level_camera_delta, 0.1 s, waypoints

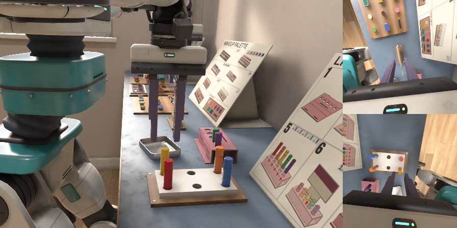R -4 191 503, 0 100 0, -100 0 -9, 32. L 27 144 870, 0 100 0, 100 0 10, 32. Base. Camera 293, 1 29 96, 100 -4 0

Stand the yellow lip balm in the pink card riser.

R500504498500499500500 L501499500500500500500 B500500500
